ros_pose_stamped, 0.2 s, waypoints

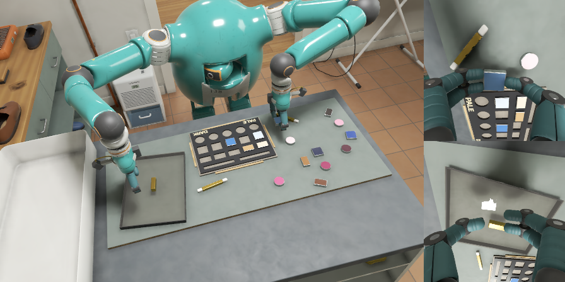R 554 -382 86, 0 0 -100, -99 -16 0, 27, tips 0 -23 129, 12 21 130, -12 22 130. L 421 114 48, -1 1 -100, 100 -9 -1, 28, tips 0 23 129, 12 -22 130, -12 -22 130. Base. Camera 1187 -213 877, -67 8 -74, 22 97 -10
right_pose: {position: {x: 0.5544, y: -0.3825, z: 0.0859}, orientation: {x: -0.761, y: 0.649, z: -0.002, w: 0.000}}
right_gripper: {position: 0.0275}
right_thumb: {thumb_x: 0.0000, thumb_y: -0.0229, thumb_z: 0.1291}
right_index: {index_x: 0.0115, index_y: 0.0215, index_z: 0.1303}
right_middle: {middle_x: -0.0115, middle_y: 0.0218, middle_z: 0.1304}
left_pose: {position: {x: 0.4207, y: 0.1141, z: 0.0480}, orientation: {x: -0.737, y: -0.676, z: -0.001, w: 0.006}}
left_gripper: {position: 0.0279}
left_thumb: {thumb_x: 0.0000, thumb_y: 0.0228, thumb_z: 0.1290}
left_index: {index_x: 0.0115, index_y: -0.0222, index_z: 0.1304}
left_middle: {middle_x: -0.0115, middle_y: -0.0222, middle_z: 0.1303}
base: {forward: 0.0000, left: 0.0000, turn_left: 0.000}

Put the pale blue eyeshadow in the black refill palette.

right_pose: {position: {x: 0.5545, y: -0.3828, z: 0.0857}, orientation: {x: -0.761, y: 0.649, z: -0.002, w: 0.001}}
right_gripper: {position: 0.0266}
right_thumb: {thumb_x: 0.0000, thumb_y: -0.0221, thumb_z: 0.1292}
right_index: {index_x: 0.0115, index_y: 0.0209, index_z: 0.1302}
right_middle: {middle_x: -0.0115, middle_y: 0.0217, middle_z: 0.1303}
left_pose: {position: {x: 0.4290, y: 0.0609, z: 0.0480}, orientation: {x: -0.736, y: -0.677, z: -0.001, w: 0.004}}
left_gripper: {position: 0.0134}
left_thumb: {thumb_x: 0.0000, thumb_y: 0.0196, thumb_z: 0.1281}
left_index: {index_x: 0.0115, index_y: -0.0193, index_z: 0.1294}
left_middle: {middle_x: -0.0115, middle_y: -0.0193, middle_z: 0.1293}
